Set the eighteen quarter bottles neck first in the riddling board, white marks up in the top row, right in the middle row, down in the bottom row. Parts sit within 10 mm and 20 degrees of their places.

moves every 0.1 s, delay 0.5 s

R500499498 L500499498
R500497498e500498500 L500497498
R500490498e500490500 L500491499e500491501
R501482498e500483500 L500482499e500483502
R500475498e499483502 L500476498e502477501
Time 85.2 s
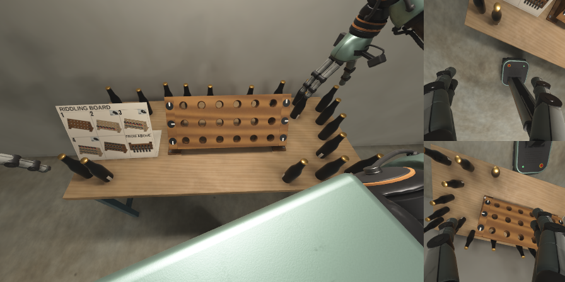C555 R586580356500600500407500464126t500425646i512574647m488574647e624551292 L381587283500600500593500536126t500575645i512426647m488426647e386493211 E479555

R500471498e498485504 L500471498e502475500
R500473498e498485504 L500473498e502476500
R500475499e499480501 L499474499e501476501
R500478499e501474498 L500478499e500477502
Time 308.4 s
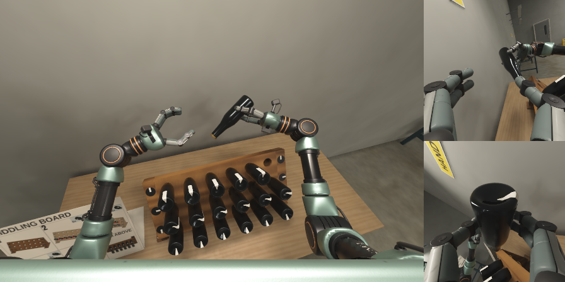C552 R525603361406495533520572567047t500469645i512532647m488533647e580625264 L473601348584490554554525420073t500546645i512456647m488455646e417631241 E500552

R526508470532490487500 L499499502476505484500
R526508470532489488500 L499499503476505484500
R525508470531488489500 L499498503476505484500
R525509470531487489500 L499498503475505484500
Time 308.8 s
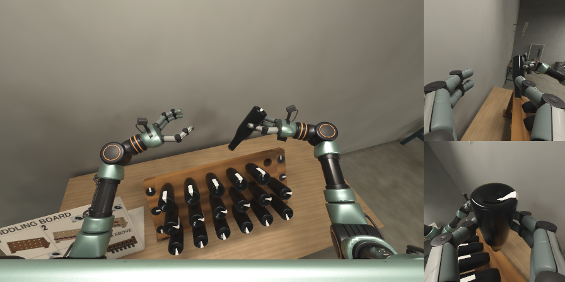C552 R536606349403503522522530593047t500469645i512532647m488533647e593622258 L473601349585489552550486415073t500546645i512456647m488455646e417631243 E500552

R526513469530486488500 L499498503475505484500
R527516468530485488500 L499499503473506483500
R528522468528484488500 L499499503472506482500
R526527470525484487500 L499498503472506482500
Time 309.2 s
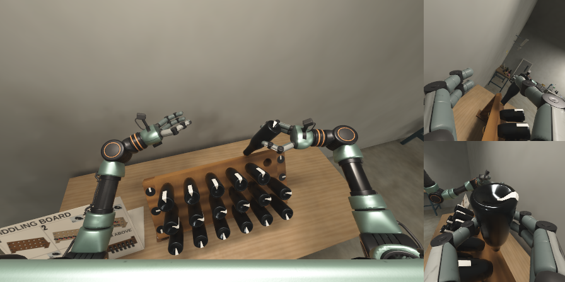C552 R547611337401513510508482598047t500469645i512531647m488533647e606616252 L473600351586487550536446424073t500546645i512456647m488455646e417631246 E500552

R523531476522487488500 L499498503474506484500
R519531481519489489500 L499498503477506486500
R514527486516491491500 L498499502482505489500
R509520491512494493500 L498499501487503492500
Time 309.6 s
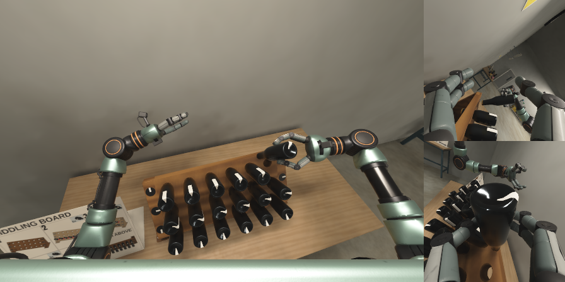C552 R559619324404528498482443580047t500468645i512531647m488532647e616607245 L472600353586485548513414450073t500546645i512456647m488455646e417630248 E500552

R505511495507497496500 L498499500493501496500
L499499499
L499499498500500500500
R499497499500500499500
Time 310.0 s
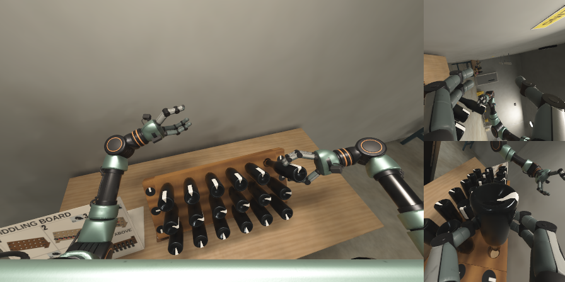C552 R568633316411544493460428557047t500468645i512531647m488532647e621603240 L472600355587483546491402481073t500546645i512456647m488455646e418630251 E500552

hold
hold
hold
hold
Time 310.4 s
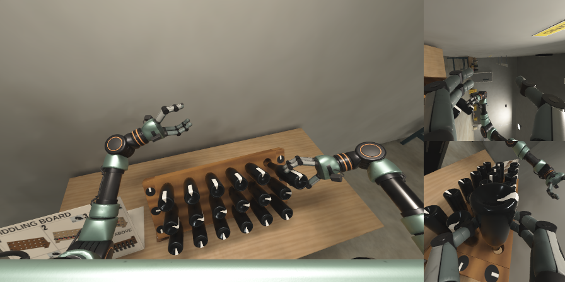C552 R569636315412548494456426552047t500468645i512531647m488532647e621602239 L472600355587483546487402488073t500546645i512456647m488455646e418630251 E500552

hold
L498499498
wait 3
R496501503502500501500
R494504508
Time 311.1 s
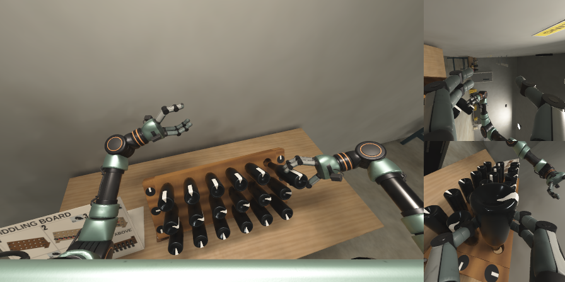C552 R569636315413548493456427552047t500468645i512531647m488532647e621602239 L472600355587483546487402488073t500546645i512456647m488455646e418630251 E500552

R493508512
R494512516501500500500
R493516520
R493517521
R493515519
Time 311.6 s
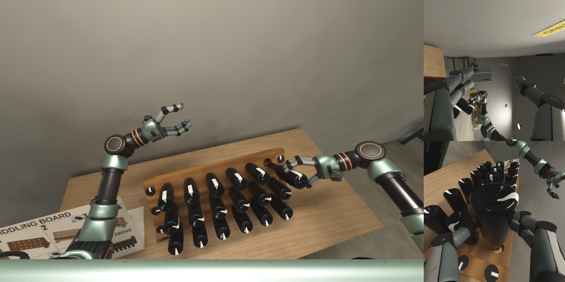C552 R569637316412548494456426551047t500468645i512531647m488532647e619605240 L472600355587483546487402488073t500546645i512456647m488455646e418630251 E500552

R494512514
R496508509
R498504505
R498501502
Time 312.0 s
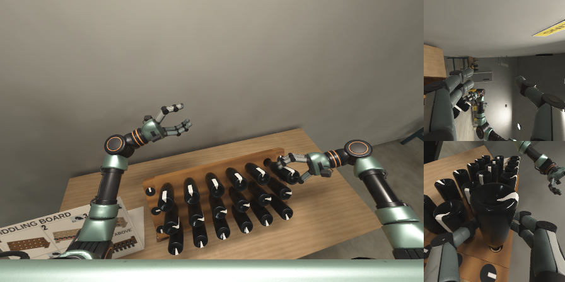C552 R566643324412547494457425550047t500468645i512531647m488532647e608614249 L472600355587483546487402488073t500546645i512456647m488455646e418630251 E500552

R499499501t500526492i500480495m500478494 L499499499
R500499501t500509498i500493499m500492499
R503497501t500499500i500501500m500501500
R511493502t500498500i500502500m500502500
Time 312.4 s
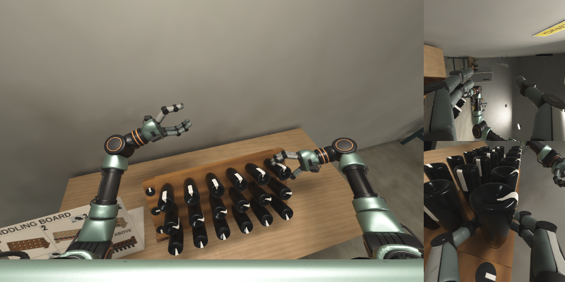C552 R564648329412547494457425550047t500468645i512531647m488532647e603617254 L472600355587483546487402488073t500546645i512456647m488455646e418630251 E500552

R521488502t500498500i500504500m500504500
R532480501t500498500i500505500m500505500
R537471498t500490500i500512500m500511500
R529459493501500500500
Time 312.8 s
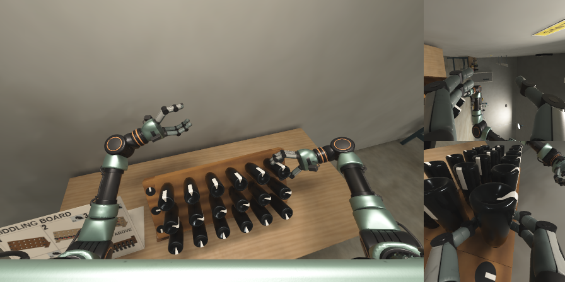C552 R564648330412547494457425550048t500467645i512531647m488532647e603617255 L472600355587483546487402488073t500546645i512456647m488455646e418630251 E500552

R516450488
R504450486
R498455485t500499500
R495464487
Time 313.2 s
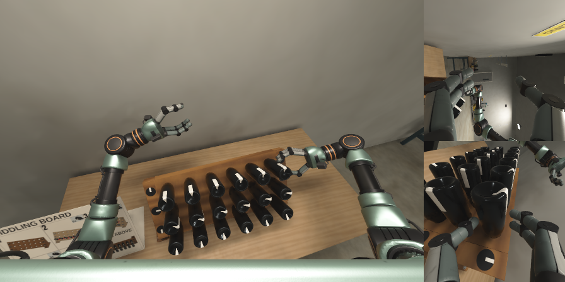C552 R574642331412547495457425550056t500463645i512536647m488536647e610610256 L472600355587483546487402488073t500546645i512456647m488455646e418630251 E500552

R495475491499500500500
R497486495
hold
hold
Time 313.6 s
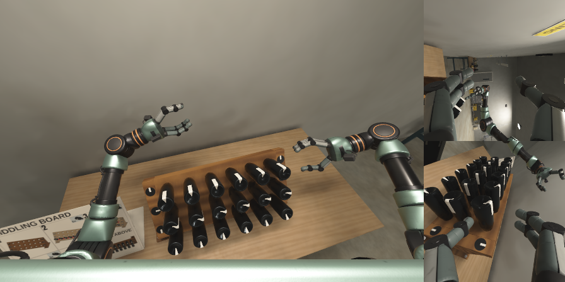C552 R581623327412548495456425549074t500454645i512545647m488544647e622598250 L472600355587483546487402488073t500546645i512456647m488455646e418630251 E500552

R499499498
hold
hold
hold
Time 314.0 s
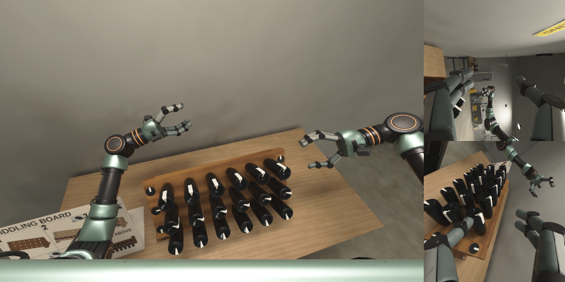C552 R579614324413548495456426550074t500454645i512545647m488544647e626593248 L472600355587483546487402488073t500546645i512456647m488455646e418630251 E500552

hold
hold
hold
hold
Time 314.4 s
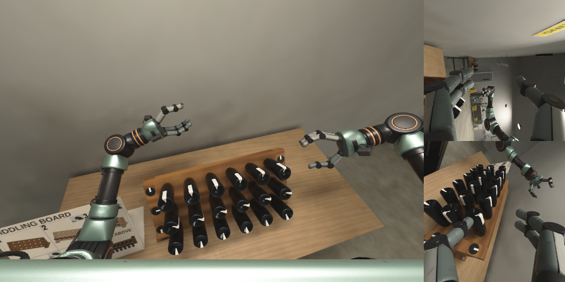C552 R579614324412548495456425550074t500454645i512545647m488544647e626593248 L472600355587483546487402488073t500546645i512456647m488455646e418630251 E500552

hold
hold
hold
hold
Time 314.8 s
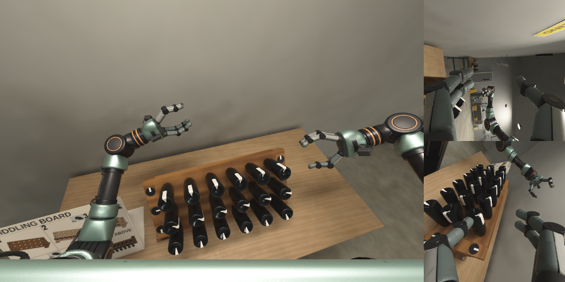C552 R579614324412548495456425550074t500454645i512545647m488544647e626593248 L472600355587483546487402488073t500546645i512456647m488455646e418630251 E500552

hold
hold
hold
hold
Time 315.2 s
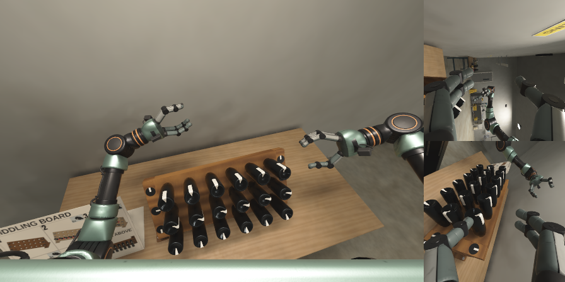C552 R579614324412548495456425550074t500454645i512545647m488544647e626593248 L472600355587483546487402488073t500546645i512456647m488455646e418630251 E500552

done
